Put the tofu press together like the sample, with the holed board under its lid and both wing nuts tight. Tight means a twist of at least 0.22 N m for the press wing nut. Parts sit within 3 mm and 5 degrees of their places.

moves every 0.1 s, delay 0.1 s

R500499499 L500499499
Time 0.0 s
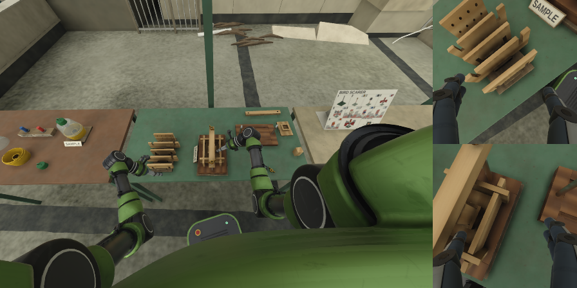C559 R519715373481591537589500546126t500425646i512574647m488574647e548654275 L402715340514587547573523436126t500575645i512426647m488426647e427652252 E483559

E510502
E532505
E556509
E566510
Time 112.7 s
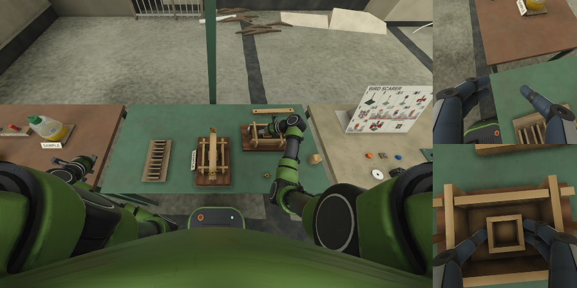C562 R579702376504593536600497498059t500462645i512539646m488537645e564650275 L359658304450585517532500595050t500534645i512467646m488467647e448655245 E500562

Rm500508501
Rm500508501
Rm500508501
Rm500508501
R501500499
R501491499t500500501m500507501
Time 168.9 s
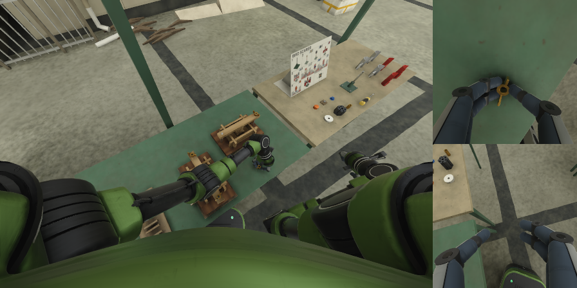C562 R644658306550585519536500407047t500467645i512532646m488531646e556655247 L563714326500600500574500432011t500514644i512487646m488486646e486635284 E500562

R462505530500487500500t500505500i500495500m500496500
R448507541500482500500t500505500i500495500m500496500 L498497499
R439508549500479500500t500505500m500496500 L497487500
R433508552500477500500t500505500i500496500m500496500 L494473503
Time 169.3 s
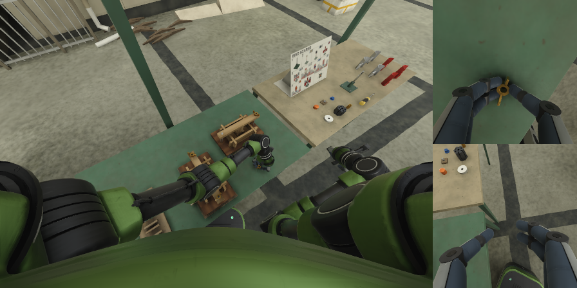C562 R633660316547585525548500412036t500473645i512526646m488526646e553655246 L563714326500600500574500432011t500514644i512487646m488486646e486635284 E500562

R431508554500476500500t500504500i500496500m500496500 L484459510500498500500
R431509555501475501500t500505500i500496500m500496500 L471451519500496500500
R431509555501475501500t500504500i500496500m500496500 L459450527500494500500
R431509555501475501500t500504500i500496500m500496500 L450454534500493500500
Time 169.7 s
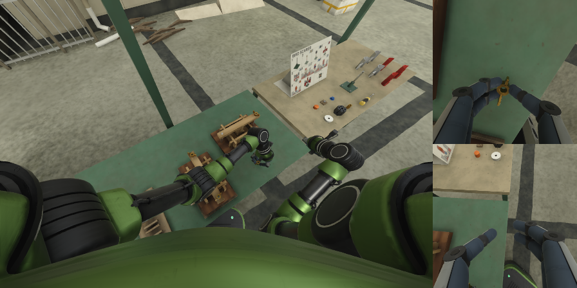C562 R612663333539585536569499427026t500478645i512522646m488522646e551655244 L558702330500600500575500434011t500514644i512487646m488486646e482638283 E500562

R430509556500475501500t500504500i500496500m500496500 L445459538500493500500
R430509556500475501500t500504500i500496500m500496500 L442464540500492501500
R430509556500475500500t500504500i500496500m500496500 L441466541500492501500
R431509556501476500500t500504500i500496500m500496500 L440467541500492501500
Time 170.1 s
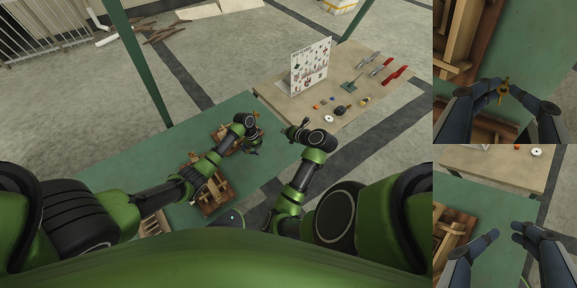C562 R591666351528585544585499448017t500483645i512517646m488518646e554655247 L542689342501600500580500440011t500514644i512487646m488486646e474641285 E500562

R431509556501476501500t500504500i500496500m500496500 L440468541501492500500
R431509556501476501500t500504500i500496500m500496500 L440468541501492500500
R431509556501475501500t500504500i500496500m500496500 L440471541501492501500
R431509556500475501500t500504500i500496500m500496500 L443476539500492501500
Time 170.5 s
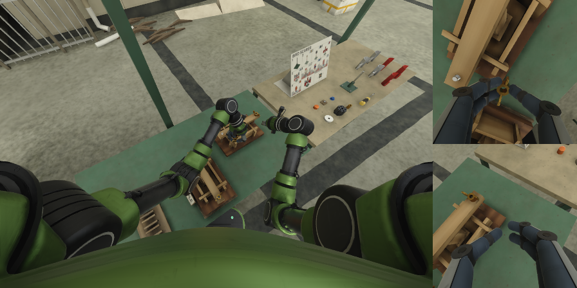C562 R570669369516585550596499471008t500488645i512513646m488513646e556654257 L523679355501600501585500448011t500514644i512487646m488486646e467641289 E500562

R433512555500476501500t500504500i500495500m500496500 L454490531500494501500
R439515550500478500500t500504500i500495500m500496500 L468503522500496500500
R453519538501483500500t500504500i500495500m500496500 L481508511
R468522525501489501500i500495500m500496500
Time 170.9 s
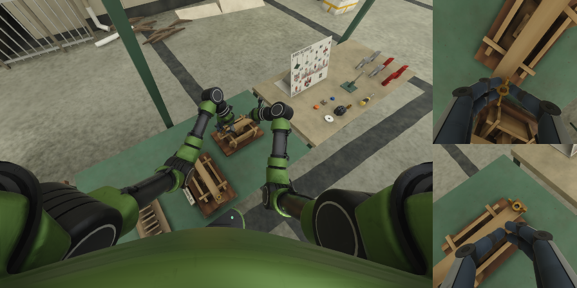C562 R550674386502585552600499496000t500492645i512508647m488509646e557651272 L510677365500600501588500453011t500514644i512487646m488486646e463639294 E500562

R483521512501494501500t500501500i500499500m500498500
R493518505t500503499i500498499m500498499
R497516501t500507497i500495498m500495498
R499514500t500511495i500492497m500493497 L500500499
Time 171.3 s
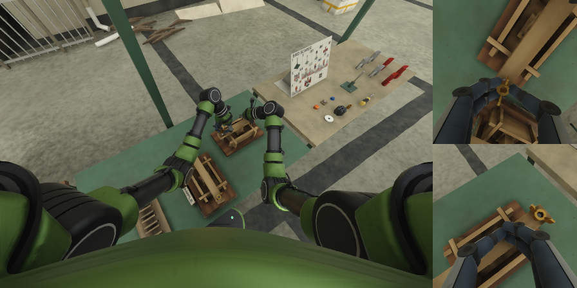C562 R544680391498585553600500503000t500494645i512505646m488506646e556649278 L509678366500600501589500453011t500514644i512487646m488486646e462639295 E500562

R499510499m500493497
Rt500503499i500498499m500499500
Rt500501500i500499499m500500501
Rt500501500 Lt500493498m500508497
Rt500501499
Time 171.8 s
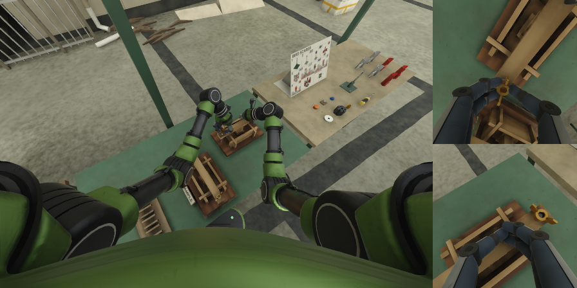C562 R544681392498584554600500504000t500497645i512505646m488504644e556649278 L509678366500600501589500453011t500514644i512487646m488486646e462639296 E500562

Rt500501499
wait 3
L499499501
hold
hold
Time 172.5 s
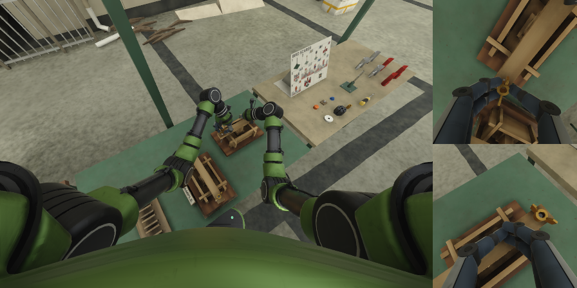C562 R544681392498584554600500504000t500496644i512505646m488504644e556649278 L509678367500600501589500453011t500514644i512487646m488486646e462639296 E500562

hold
hold
L500501499500499501500
L500503499501499502500
L500505499502499503500
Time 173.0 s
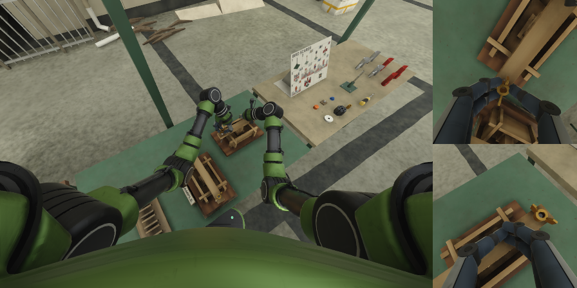C562 R544681392498584554600500504000t500496644i512505646m488504644e556649278 L509678367500600501589501454011t500514644i512487646m488486646e462639296 E500562

L500506500
L500507500502500502500
L500507500
L499506499
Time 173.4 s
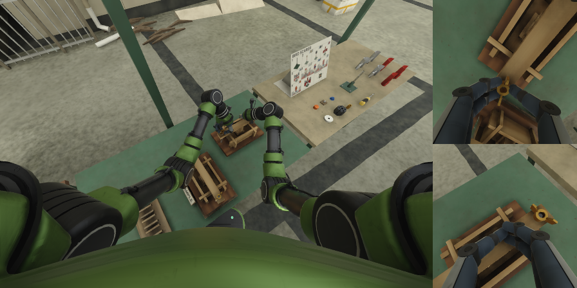C562 R544681392498584554600500504000t500496644i512505646m488504644e556649278 L509680367497600503589504454011t500514644i512487646m488486646e462640295 E500562

L499504499
hold
hold
L497498498498500498500t500495499i500504499m500506498
L494495497497500497500t500498499i500501499m500502499
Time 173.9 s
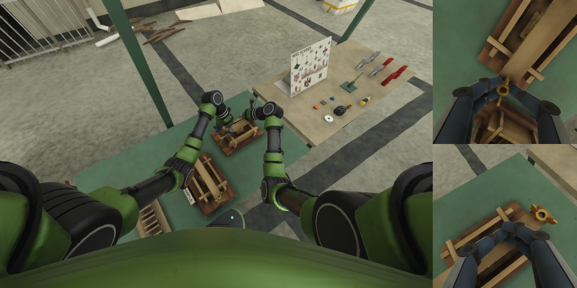C562 R545681392498584554600500504000t500496644i512505646m488504644e556649278 L509681367497600503589505454010t500514644i512487646m488486646e462640295 E500562

L493491497497497497500t500501500i500499500m500499500
L492487497498495498500t500502500i500498500m500497500
R498508498499500500500m500501502 L488484501499492499500t500502499i500497500m500496500
L484485506500491499500t500502499i500496500m500495500
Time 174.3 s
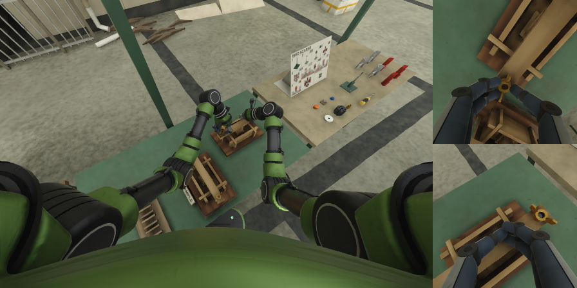C562 R544681392498584554600500504000t500496644i512505646m488504644e555649278 L507679366499600501590501456015t500517645i512485646m488485646e461640294 E500562

L478489511500491500500t500512500i500487500m500488500
L474494514500491500500t500513501i500487501m500488501
L474499516500491500500i500489500
L478503516500491500500i500494500
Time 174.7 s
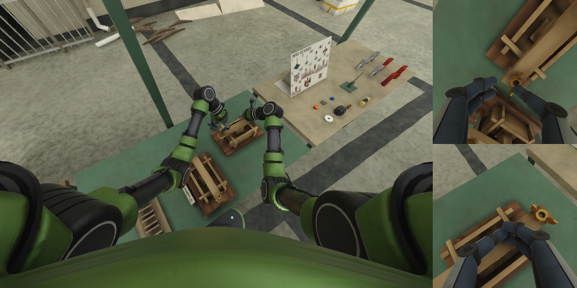C562 R545681393498584554600500504000t500496644i512505646m488504644e556649279 L502675369500600500594501465033t500526645i512476646m488476646e459640295 E500562

L490506514500491500500m500497500
L502507512500491500500t500501500
L513506507500491500500m500499500
L520504502501491500500
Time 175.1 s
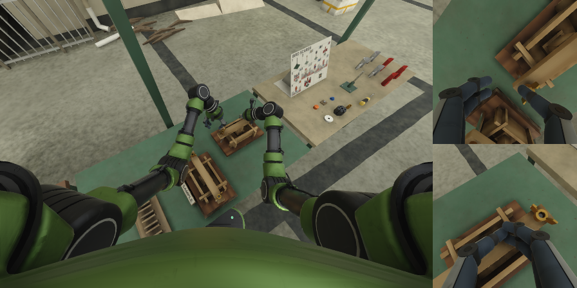C562 R545681393498584554600500504000t500496644i512505646m488504644e556649279 L498677373500600500597500474043t500530645i512470646m488470647e457640297 E500562

L524502492501491500500
L523501483501491500500
L516501473500491499500
L506501467500491500500t500503501
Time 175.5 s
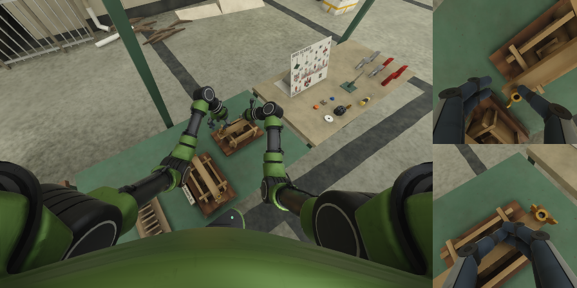C562 R545681392498584554600500504000t500496644i512505646m488504644e556649279 L504678372499600501599501484042t500529645i512470646m488470647e459640295 E500562

L492500468500491500500
L481500473500491500500
L472500485500491500500t500501500
L468501497500491500500
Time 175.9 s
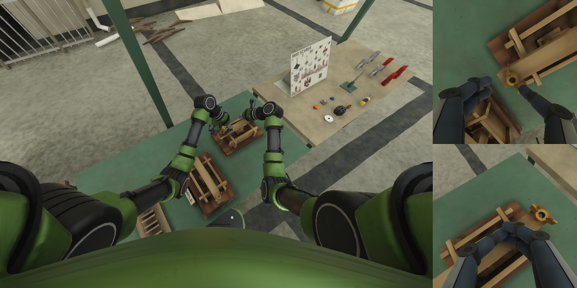C562 R544681393498584554600500504000t500496644i512505646m488504644e556649279 L504678363500600501600501494046t500533646i512470646m488470647e457646286 E500562

L472500511500491500500t500498499
L479500520499491500500
L493500527500491500500t500496499
L505500528500491500500t500496500
